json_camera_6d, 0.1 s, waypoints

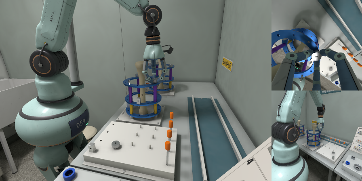R 85 -50 657, 9 94 32, -5 32 -95, 21, tips 0 -19 146, 16 8 146, -16 9 146. Base. Camera 349, -6 -94 -33
{"arm": {"position": [0.085, -0.050, 0.657], "rotation": [0.995, -0.066, -0.075, -0.050, 0.323, -0.945], "gripper": 0.021, "thumb": [0.000, -0.019, 0.146], "index": [0.016, 0.008, 0.146], "middle": [-0.016, 0.009, 0.146]}, "base": [0.000, 0.000, 0.000]}

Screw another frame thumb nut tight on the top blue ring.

{"arm": {"position": [0.089, -0.050, 0.658], "rotation": [0.980, 0.008, -0.199, -0.190, 0.333, -0.923], "gripper": 0.007, "thumb": [0.000, -0.018, 0.145], "index": [0.013, 0.006, 0.145], "middle": [-0.012, 0.007, 0.145]}, "base": [0.000, 0.000, 0.000]}
